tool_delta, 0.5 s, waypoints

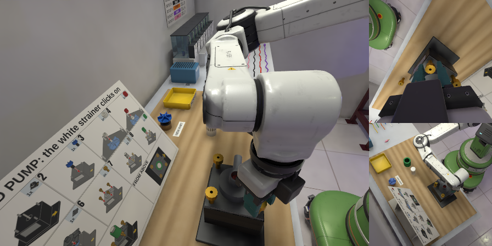R 111 353 179, 0 100 0, -86 0 -51, 33. Base. Camera 494, -6 63 77, 100 10 0

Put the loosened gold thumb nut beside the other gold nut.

R500499500500500500479
